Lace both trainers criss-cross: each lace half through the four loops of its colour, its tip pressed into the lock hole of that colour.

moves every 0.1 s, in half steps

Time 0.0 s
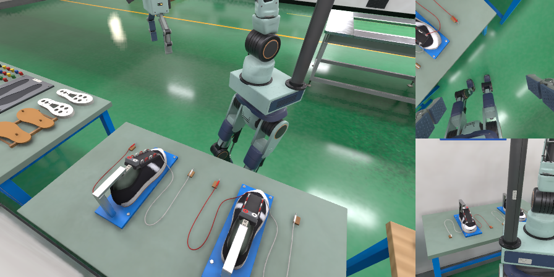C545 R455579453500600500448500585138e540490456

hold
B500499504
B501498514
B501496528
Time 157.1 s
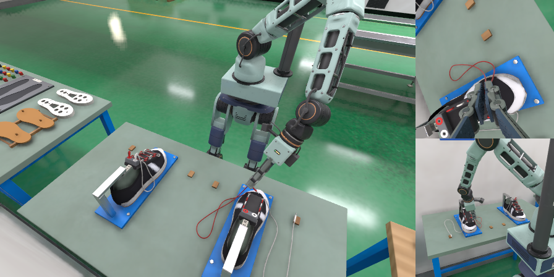C545 R538643340455587482557544569004e586517409

hold
hold
hold
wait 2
R503506491
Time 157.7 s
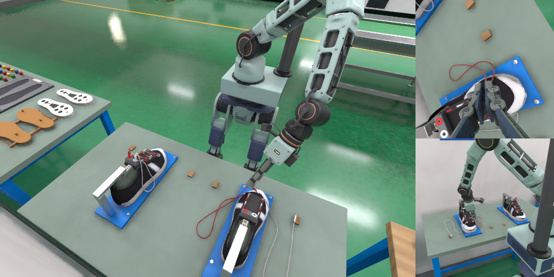C545 R538643340455587481557544569004e586517409

R506510481e511518488
R507512475e517524486
R508510477499498503500
R510508479501492504500
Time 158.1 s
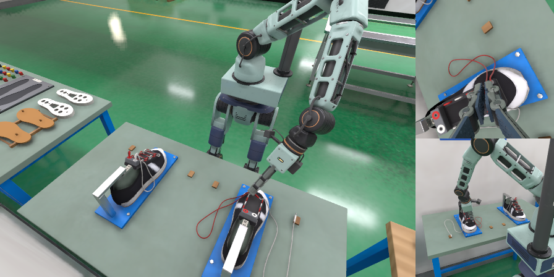C545 R540646335454587481555545570004e588521406

R510504483502488506500
R511504485501482502500
R511504485498478497500
R511506485495478493500
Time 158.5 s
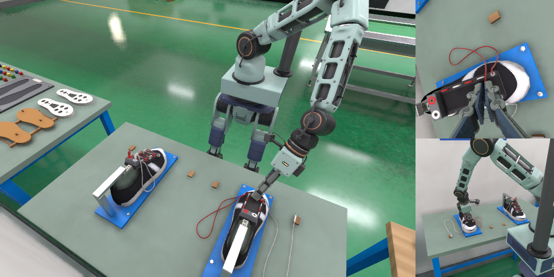C545 R542647331457587475545545577004e589522406

R513506486495480493500
R507502493498488497500
R502500499499496498510
R502500499500500500506
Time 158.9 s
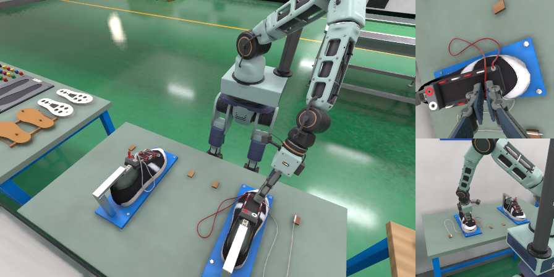C545 R543647330461587470540545580012e587520406

R500500500
hold
R501498502499500498500
R501490504497498495500
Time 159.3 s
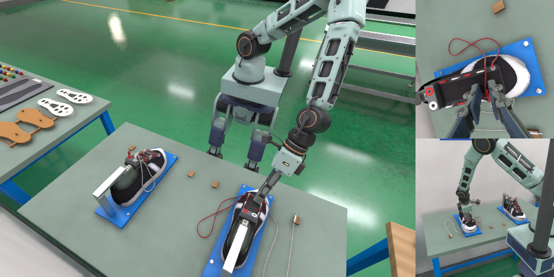C545 R544647330462587470540545579016e587520406

R501482509496494491500
R505478511494492485500
R509480506492490481500
R514492495491490484500
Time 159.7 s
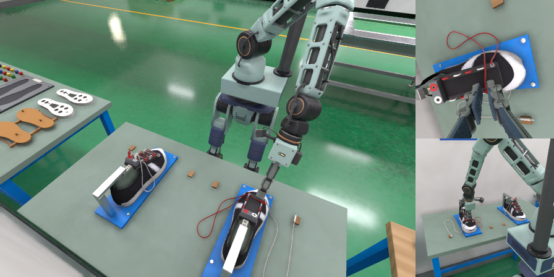C545 R545643331474589463540545580012e578512410

R517504486494492487500
R514506488497496492500
hold
R500500500499500498500
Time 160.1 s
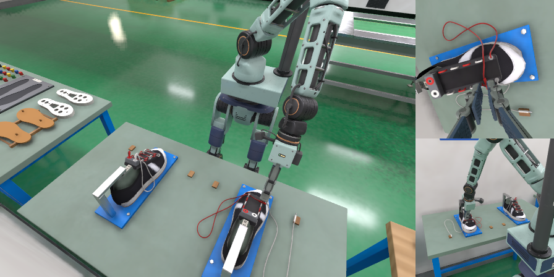C545 R547643329479589460540545580012e574511409

R500500500
hold
R503500498
R518508490
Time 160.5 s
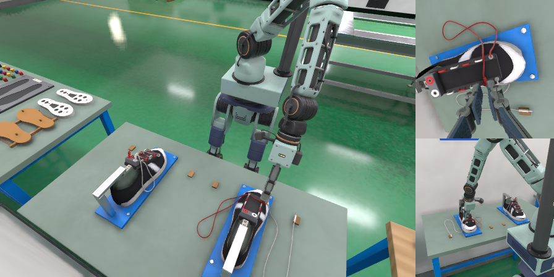C545 R548644329479589460540545579012e573511409

R529516482
R521524481
R504526485
R491518494
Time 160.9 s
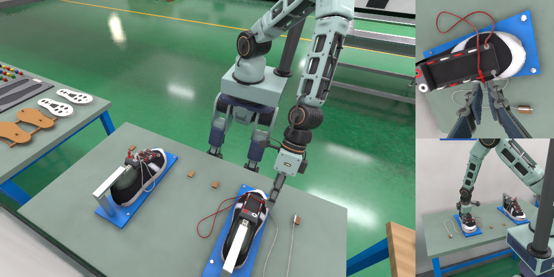C545 R551649325479589460540545580012e577516405

R488506501
hold
R498500501500500500488
hold
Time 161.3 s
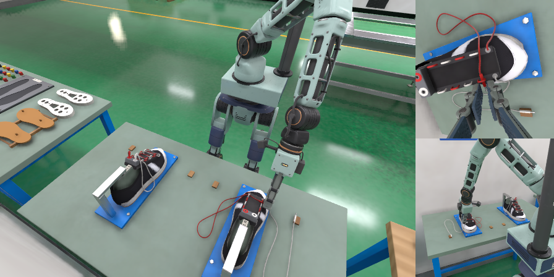C545 R550649326479589460540545580009e576516404

R500500500
hold
hold
hold
R503500501
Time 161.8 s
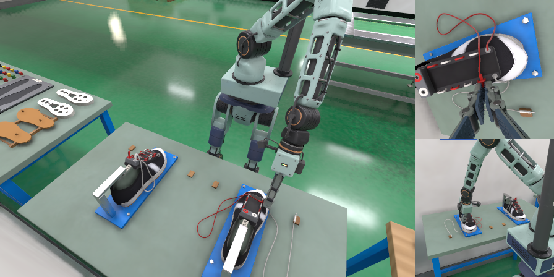C545 R550649326479589460540545580004e576516404

R515498494
R529494489503496501500
R541486496506486501500
R547476509508472502500
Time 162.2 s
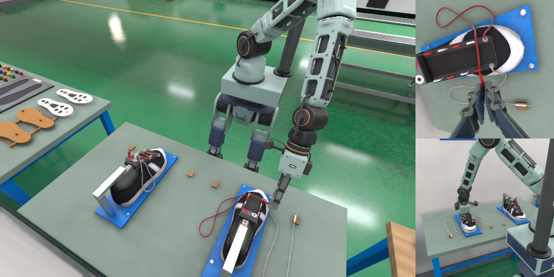C545 R556648325481590461536544582004e577515405

R558462521515456504500
R568450528519442506500
R573446532521436505500
R574446534521434505500
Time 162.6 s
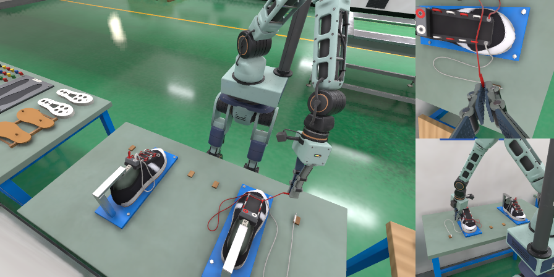C545 R570638330491594467498533594004e567507411

R573448532521436505500
R573446532522436504500
R572448533522436504500e463494503
R572448533522436504500e476500497
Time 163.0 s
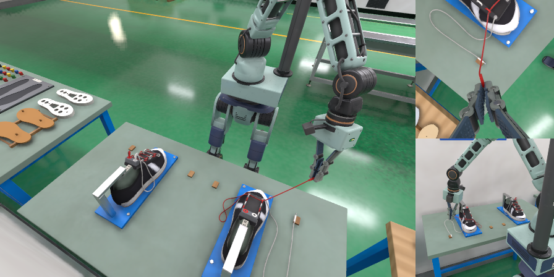C545 R586626338500598479452518586004e558503415

R567454529522434507500e490504492
R557460526518434509500e499508484
R536472517515436511500
R515484507512436514500
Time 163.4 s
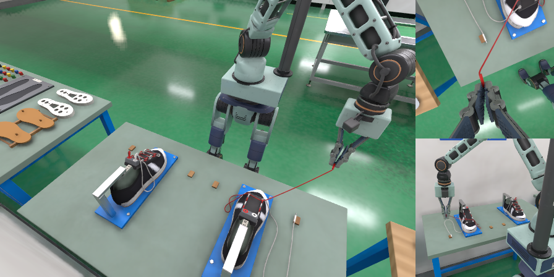C545 R597617343499600493416503554004e557504412

R489502495507436514500
R469514487503436518500
R448526478498436518500
R433536471495436521500
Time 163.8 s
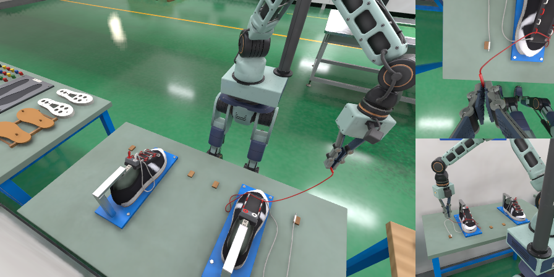C545 R591619340488599493401489507004e556507408

R427540468494438519500
R427540468492436520500
R427540468492436520500
R427540468492438520500
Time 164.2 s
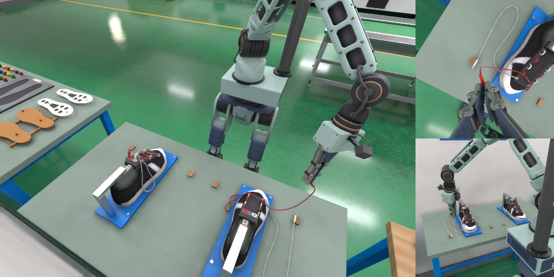C545 R575628333479596481412473461004e553508406

R426540466492436520500
R424538468492438520500
R424536478493446517500
R428532491495458513500
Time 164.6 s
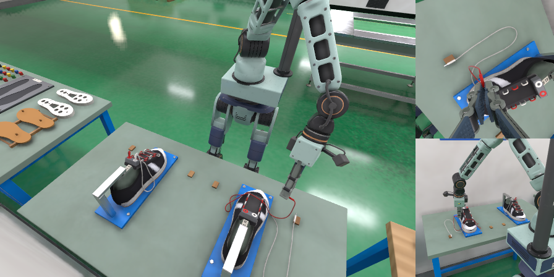C545 R558637326478591466442460429004e549509405

R431528506497470509500e480500502
R436524513497480507500
R449518514498488504500
R465512512499492503500
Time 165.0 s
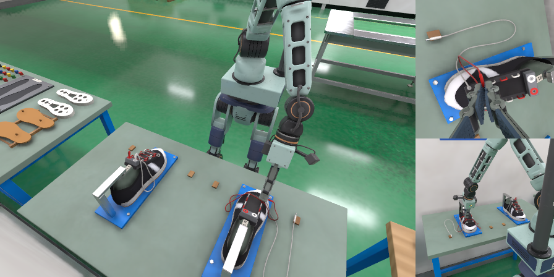C545 R544642328480589460458455421004e545509405

R483506507
hold
hold
hold
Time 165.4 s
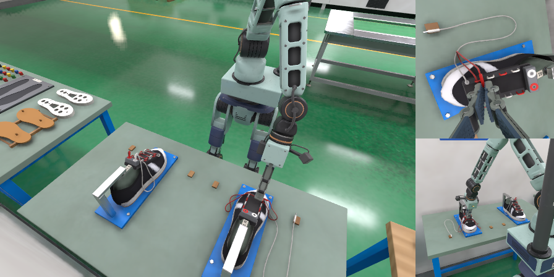C545 R542643329480589460460455420004e545509405

hold
hold
R495508493
R490514490
R492516488
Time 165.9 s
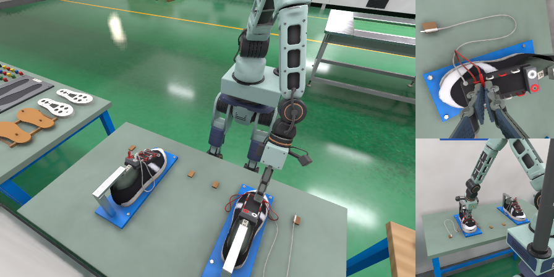C545 R541645328479589460460455420004e545510404

R495512493
hold
R500502500500500500510
R500500500500500500506
